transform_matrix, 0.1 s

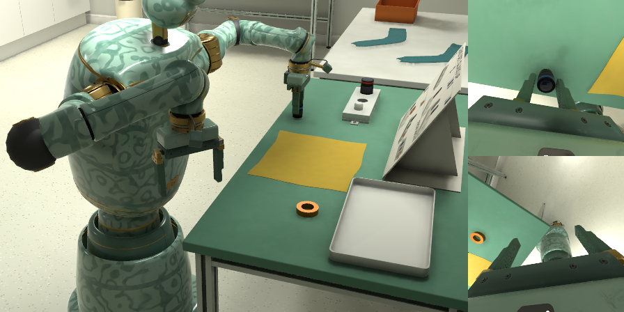R 418 -320 170, 1 1 -100, -58 -81 -1, 110. L 344 458 37, 0 -1 -100, 12 -99 1, 40. Base. Camera 981 -1229 756, -41 80 -44, 89 45 0
right matrix: 0.814 -0.581 0.009 0.418 -0.581 -0.814 0.005 -0.320 0.005 -0.010 -1.000 0.170; gripper: 0.110
left matrix: 0.993 0.121 0.001 0.344 0.121 -0.993 -0.007 0.458 0.000 0.007 -1.000 0.037; gripper: 0.040
base: 0.000 0.000 0.000

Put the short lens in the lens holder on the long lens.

left matrix: 0.993 0.120 0.001 0.344 0.120 -0.993 -0.007 0.458 0.001 0.007 -1.000 0.037; gripper: 0.000
